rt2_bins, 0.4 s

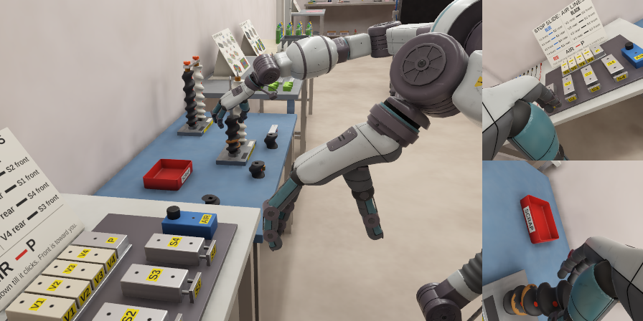R 711 -671 167, 14 -48 -87, 95 30 -1, 59, tips 21 18 153, 34 98 155, 9 98 154. L 543 345 329, 0 0 -100, -100 0 0, 119, tips 22 14 152, 30 -130 154, 6 -130 154. Base. Camera 650 850 664, 2 -92 -40, -100 0 -4

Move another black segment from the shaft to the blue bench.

0 128 128 128 128 128 127 151 128 131 128 128 123 128 128 124 128 128 128 128 128 128 128 0 128 128 128 128 128 128 128 128 128 128 128 128
